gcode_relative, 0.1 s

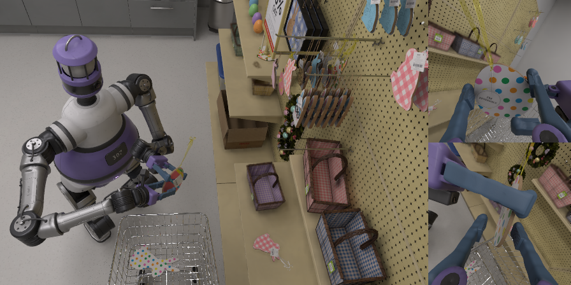R 515 -27 1075, 12 84 -53, 97 3 26, 45. L 514 23 1098, 99 -3 12, -11 -73 68, 93. Camera 1007 -469 2306, -33 48 -81, 76 65 8

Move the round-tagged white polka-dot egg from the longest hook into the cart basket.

T1 G91 G1 X0.1 Y0.6 Z-0.4
T2 G91 G1 X0.0 Y0.0 Z0.0 A0.0 B0.0 C0.0 S85.0
